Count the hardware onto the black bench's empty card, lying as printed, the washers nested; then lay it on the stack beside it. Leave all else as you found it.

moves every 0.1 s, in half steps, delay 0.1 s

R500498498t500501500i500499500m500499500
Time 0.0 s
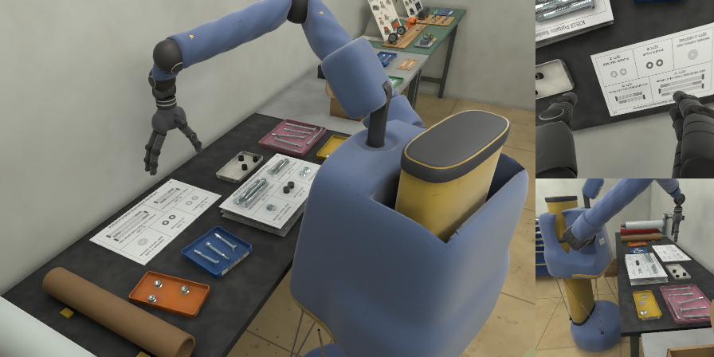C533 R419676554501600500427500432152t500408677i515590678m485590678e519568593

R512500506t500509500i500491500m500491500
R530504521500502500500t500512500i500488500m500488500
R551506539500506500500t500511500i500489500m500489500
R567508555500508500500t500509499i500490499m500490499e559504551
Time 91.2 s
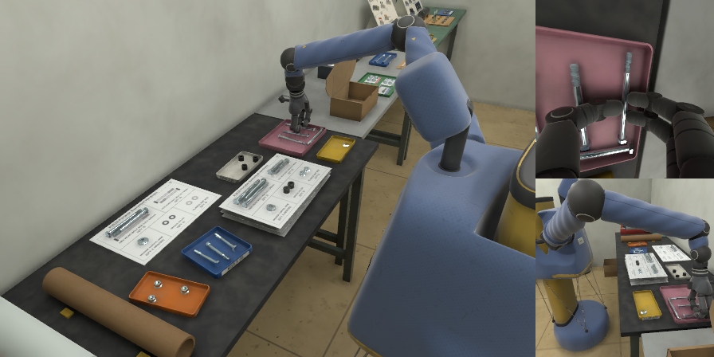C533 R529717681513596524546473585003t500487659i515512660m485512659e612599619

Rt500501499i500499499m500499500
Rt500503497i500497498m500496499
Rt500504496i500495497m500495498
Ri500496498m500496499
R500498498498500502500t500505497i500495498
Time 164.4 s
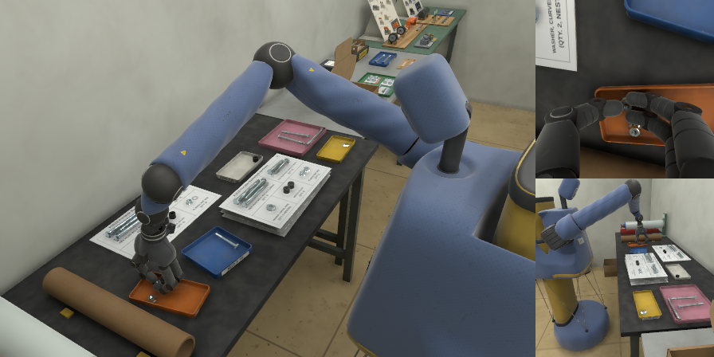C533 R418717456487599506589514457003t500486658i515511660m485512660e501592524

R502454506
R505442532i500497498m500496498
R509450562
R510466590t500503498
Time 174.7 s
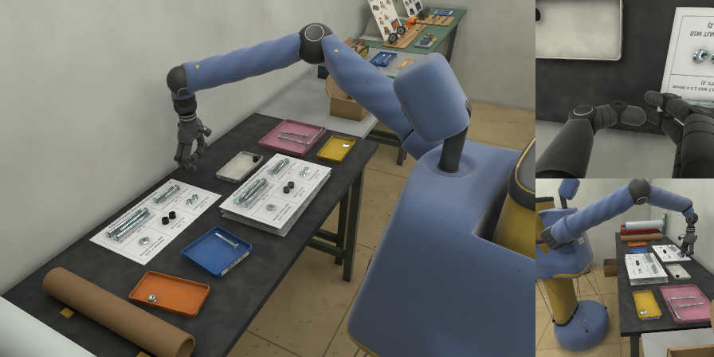C533 R428706593505599509450510414001t500519636i515542671m485542671e531595579

R500508498502498500500t500509487i500505502m500505502
R500508498t500506491i500505502m500505502
R500506496t500504496i500505502m500505502
R500506496i500504502m500505502
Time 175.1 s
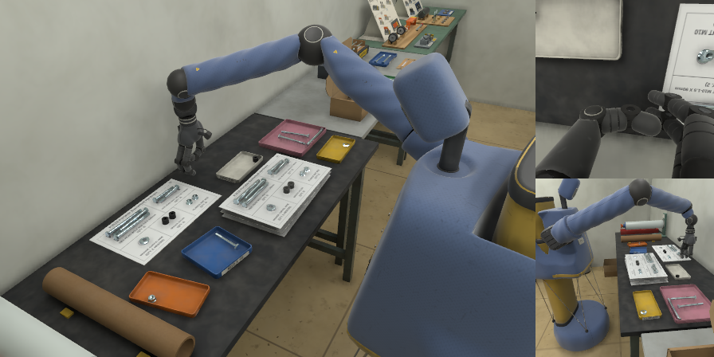C533 R428708593505599509451511414000t500530622i515548674m485548674e531596579

R500506496t500500498i500504502m500505502
R500508498t500499498i500504502m500505502
R500506498t500498498i500505502m500505502
Rt500499499i500505502m500505502
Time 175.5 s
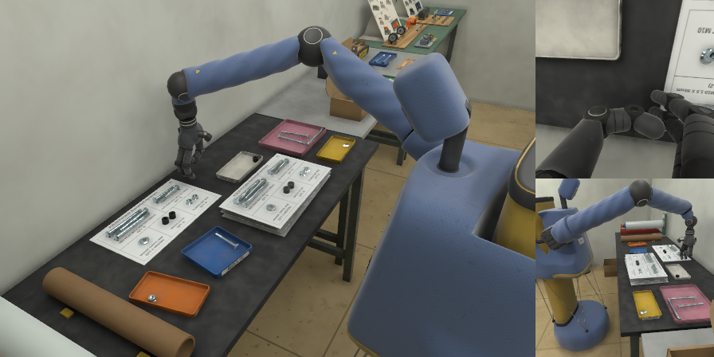C533 R428710593505599509451511414000t500530621i515553676m485553676e531597579

R502498496i500504501
R502498496
Rt500501501
R500500498
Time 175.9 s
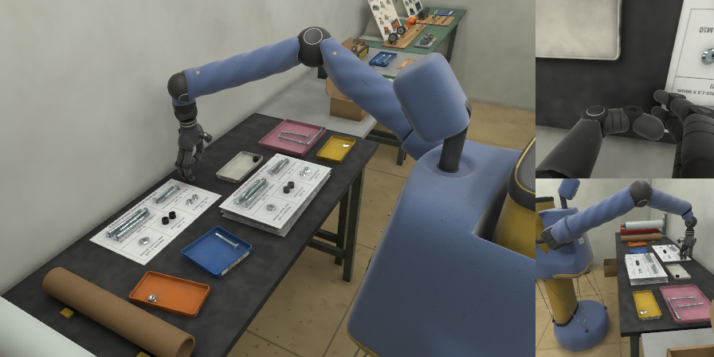C533 R428710593505599509451511414006t500529620i515558678m485559678e531597580

R500506498t500501502
R502514496t500501502
R502512496
R500506496t500499498
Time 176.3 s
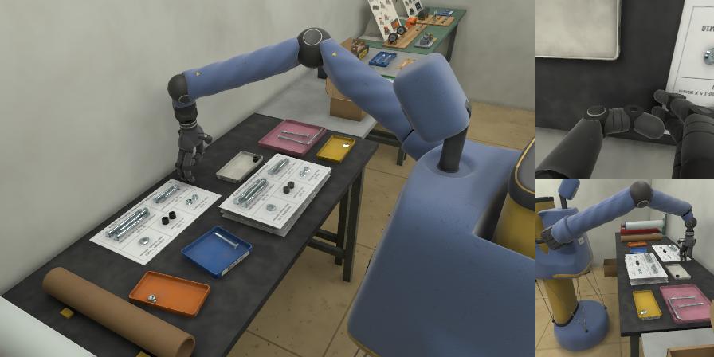C533 R428713593505599509451511414005t500531622i515558678m485559678e530599580

R496502488
R490504478
R483502466m500502499
R477502458m500506500
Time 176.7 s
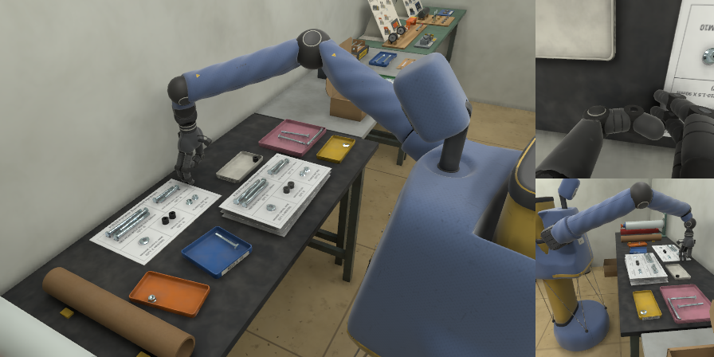C533 R427713590505599509451510414003t500530620i515556678m485555678e529599579

R475502452i500506500m500509499
R475502450t500501501i500508501m500513500
R473502449t500501502i500509501m500514499
R473502449t500501502i500509500m500514499
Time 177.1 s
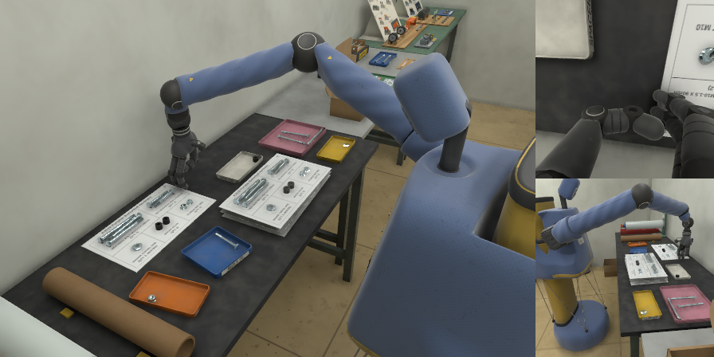C533 R421713581505599509451510414005t500530620i515557678m485559678e524601574

R473502449t500501502i500509500
R475502450m500504500
R477502456t500499498i500505500m500497501
R481502462i500502500m500490501
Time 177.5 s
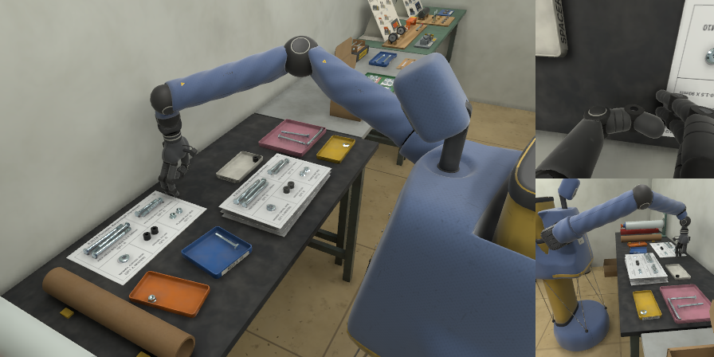C533 R417713573505599509451510414010t500531623i515562678m485566677e520601570

R487502468i500497500m500487501
R490502476t500499499i500496500m500486500
R494502484m500494500
Ri500504500m500501499
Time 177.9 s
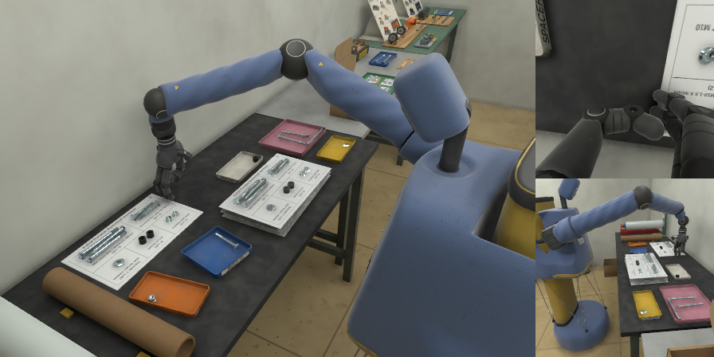C533 R413713567505599509451510414000t500530620i515554678m485551678e516602566

Rt500501501i500510500m500507500
Rt500501502i500514500m500507500
Rt500501502i500516499m500508500
R498502492t500501502i500516498m500511499
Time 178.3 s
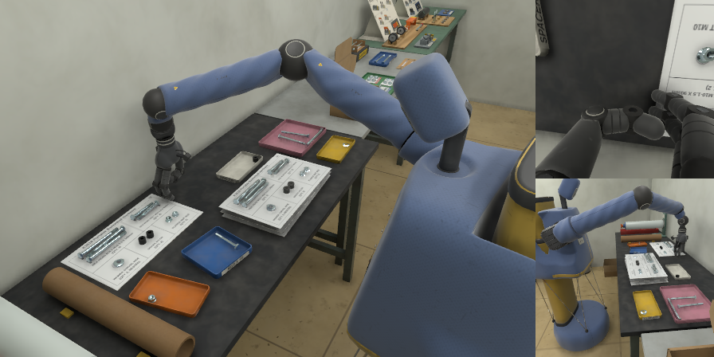C533 R413713567505599509451510414003t500530621i515556678m485555678e516602566

R496502490i500516498
R496502488t500499498m500505500
R496502488i500505501m500502501
R496502490500500498500i500498502m500498501
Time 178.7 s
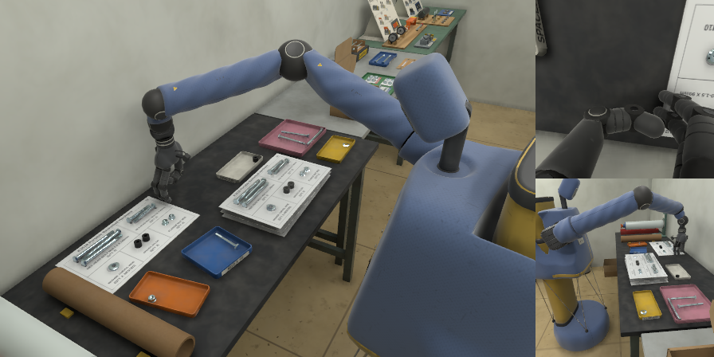C533 R413713566505599509451510413010t500531622i515565677m485562677e516602565

R498500492i500493503m500496502
R500490498i500490502m500494501
R504478502i500489501
R506460504t500501501i500494499m500499499
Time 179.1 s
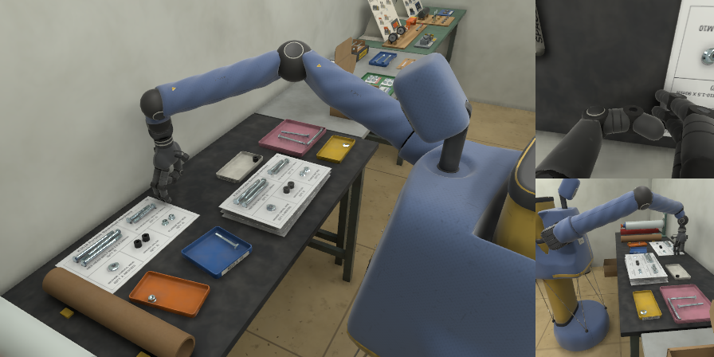C533 R412712565505600508451510413006t500529620i515559679m485558679e515603564

R506448502t500501502i500502499m500502499
R502460500t500501502i500506499
Rt500501502
hold
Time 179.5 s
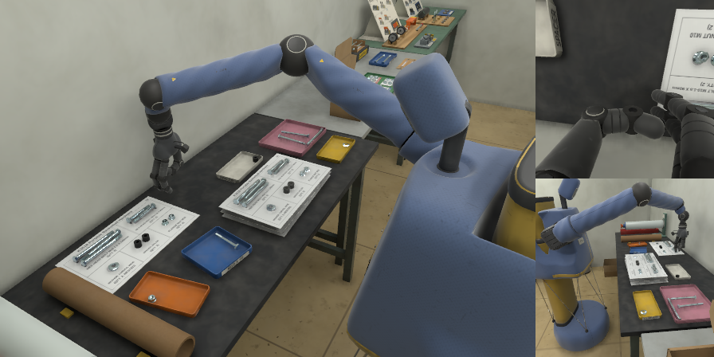C533 R413704566505599509451510413004t500530622i515556679m485558678e516598563

Rt500499498
R504496496
R516484484500498502500e508478498
R531472469500496502500t500499499e524452496
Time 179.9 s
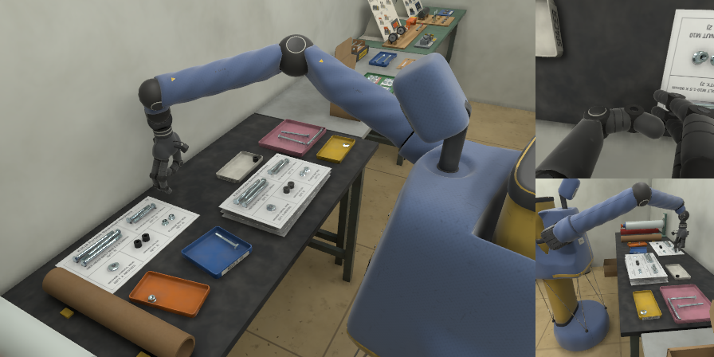C533 R413704565506599509451510413005t500530620i515558678m485558678e518596563

R547460453498494502500e538430497
R559456439496494502500e548434507
R569460431496492502500t500501501e552452523
R575472425494492500500t500501502e551470533
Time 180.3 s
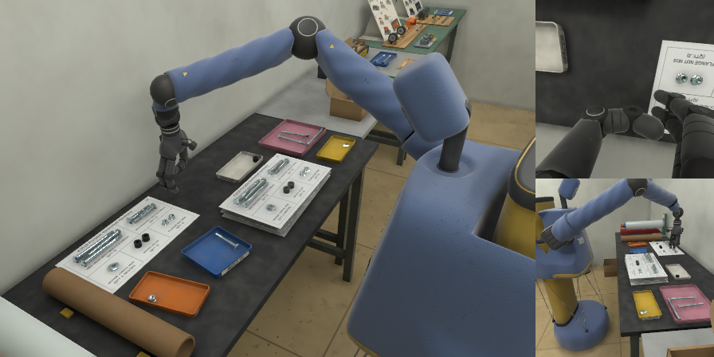C533 R424696555503600508455509411006t500529620i515558678m485558678e529581565

R577482421494492500500t500501502e547480535
R578490419494492500500t500501502e543486535
R580496417494492500500e539492533
R578500419494492500500t500499498e535496531
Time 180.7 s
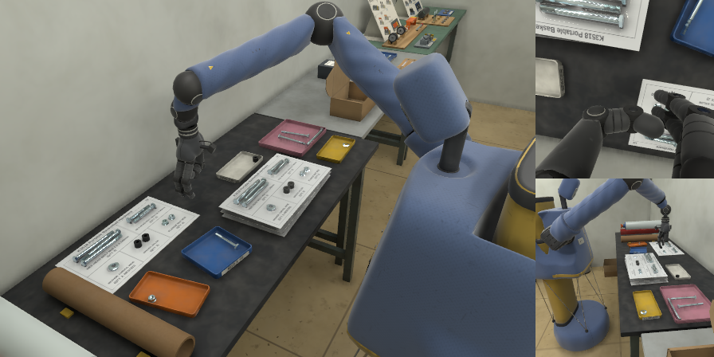C533 R438694541502600506460506409005t500530622i515558678m485558678e537577571

R575502421494492500500e531498529
R573500425494494500500e526500524
R565498433494494500500e520502520
R555500443496494500500e516502516
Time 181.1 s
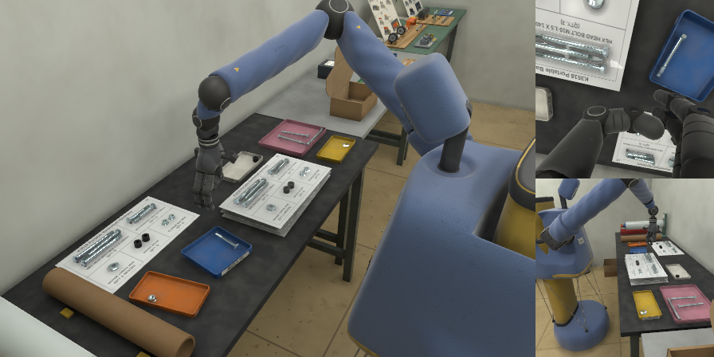C533 R454694525500600503464503407006t500529620i515558678m485558678e544575576

R541500453496496500500e510504512
R531500465t500501501
R518498480498498498500
R506498492t500501502
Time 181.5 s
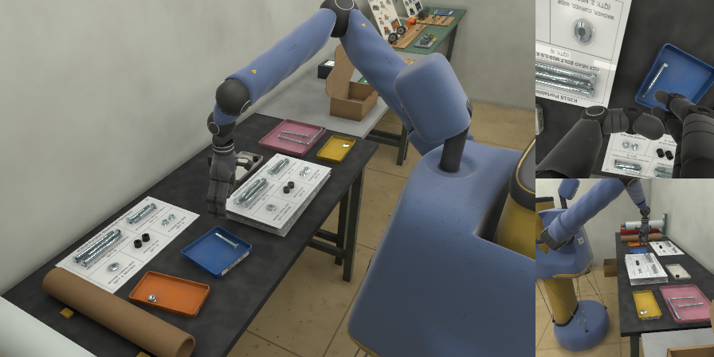C533 R464694515499600501467501405005t500530621i515558678m485558678e547575578

Rt500501502
hold
Rt500496507i500509500m500509500
Rt500492518
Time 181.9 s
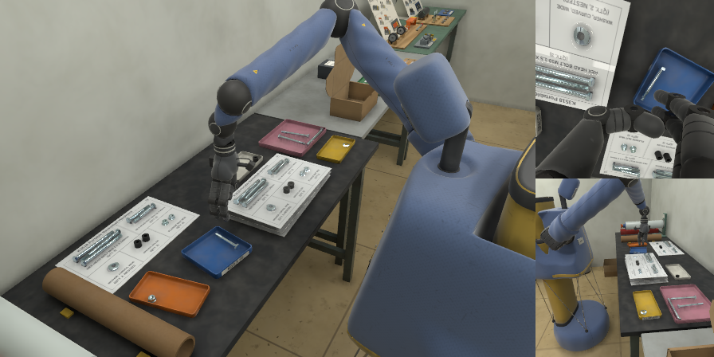C533 R464694515500600501468501405005t500531623i515558678m485558678e547575578

Rt500491520m500507500
Rt500489518
Rt500486518
Rt500485518
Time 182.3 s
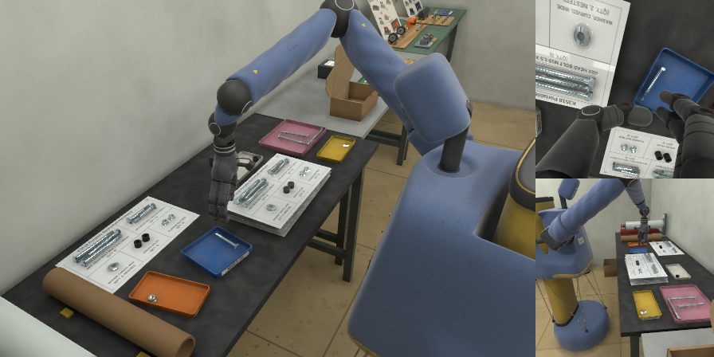C533 R464694515500600501468501405024t500520644i515566678m485566678e547575578

Rt500483517
Rt500481515
Rt500481513
Rt500480511
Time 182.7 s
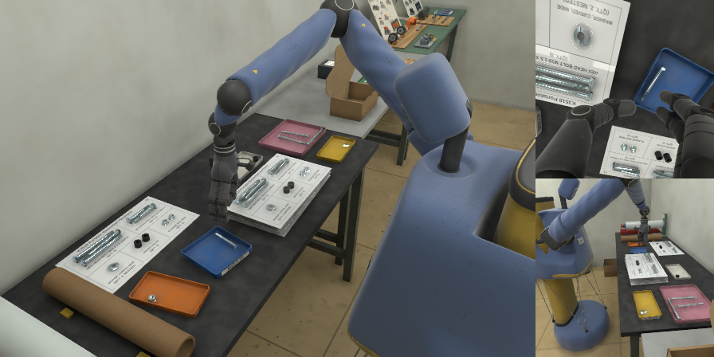C533 R464694515500600501468501405041t500502663i515566678m485566678e547575578

Rt500477510
Rt500475509
Rt500477506
Rt500479503
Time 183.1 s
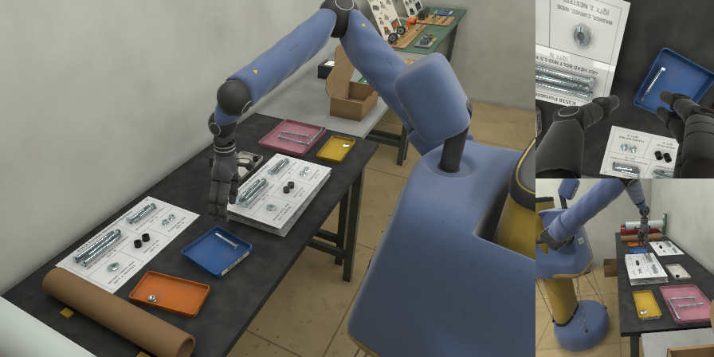C533 R464694515500600501468501405072t500471679i515566678m485566678e547575578

Rt500482501 B499506500
Rt500483500 B496517500
R498498494500500500500t500485499 B494528500
Rt500486498 B492539500
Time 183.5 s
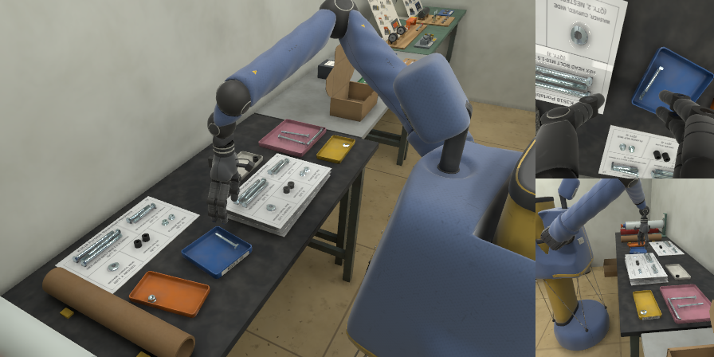C533 R462694511500600500468500405095t500449681i515566678m485566678e544575572

Rt500487497 B489549501
Rt500489497 B487556501
B487561500
B486565500
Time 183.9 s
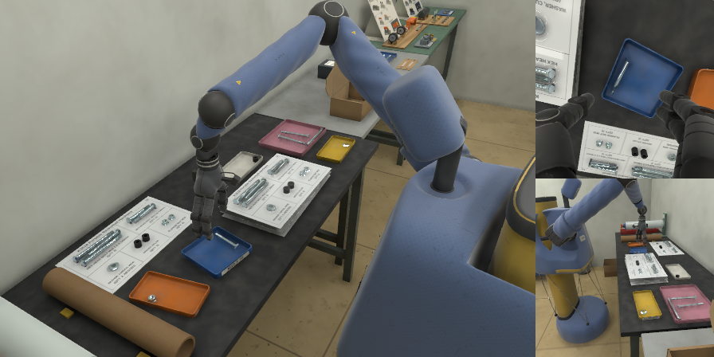C533 R452694491500600500468500405110t500434677i515566678m485566678e533575551

B486566501
B486564501
B487560501
B488553501
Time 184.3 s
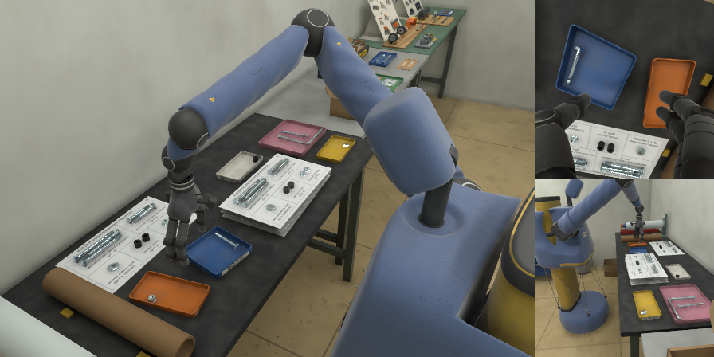C533 R439694466500600500468500405112t500432677i515566678m485566678e520575527

B490545500
B492535500
B495524500
B498511500
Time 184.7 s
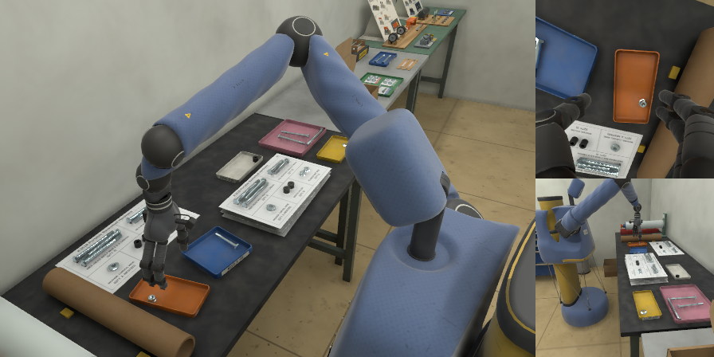C533 R431694450500600500468500405112t500432677i515566678m485566678e513575513

hold
hold
hold
hold
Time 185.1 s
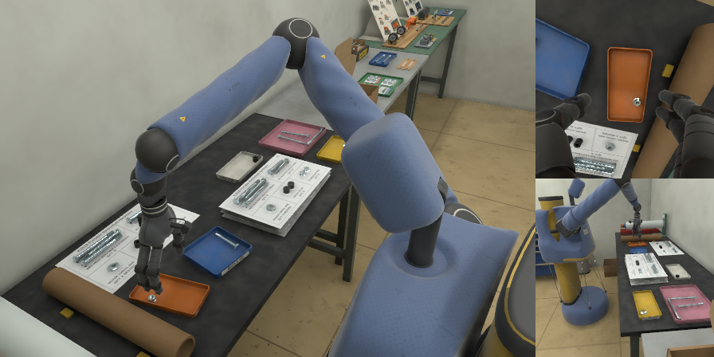C533 R430694449500600500468500405112t500432677i515566678m485566678e513575513

hold
R500498496
hold
hold
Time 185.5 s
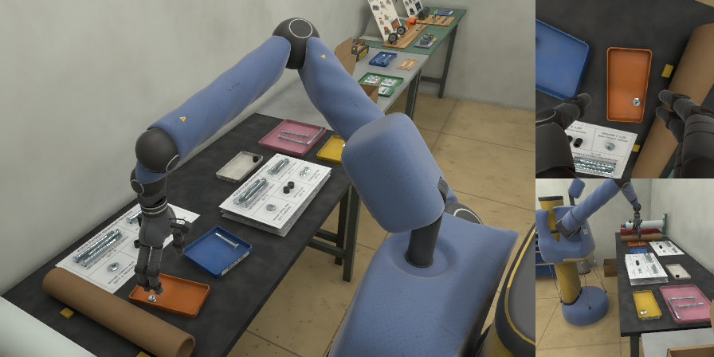C533 R430694449500600500468500405112t500432677i515566678m485566678e513575513

hold
hold
R498518494
R498538492
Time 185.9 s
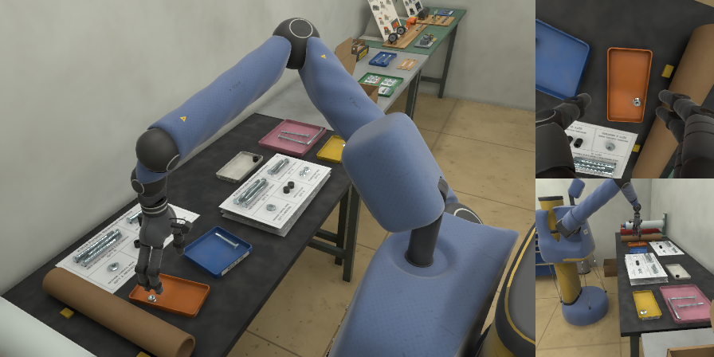C533 R430694449500600500468500405112t500432677i515566678m485566678e513575513

R498554494
R498558494
R498556494e478534508
R500550494e482530508
